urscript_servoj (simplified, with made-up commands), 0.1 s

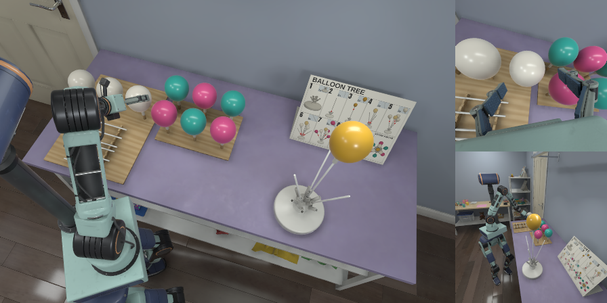R joints -67 28 25 121 -101 39 94, 179 556 196, 49 53 -69, 87 -28 41, 124. Torso joints 377. Base. Camera 244 -297 1225, 19 45 -87, 95 -31 5
servoj([-1.1702, 0.4808, 0.4358, 2.1116, -1.7698, 0.6738, 1.6367])
rq_move(25)
set_torso([0.377])
set_base([0.000, 0.000, 0.0000])

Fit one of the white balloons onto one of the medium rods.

servoj([-1.1772, 0.5022, 0.4346, 2.1425, -1.9325, 0.6989, 1.7697])
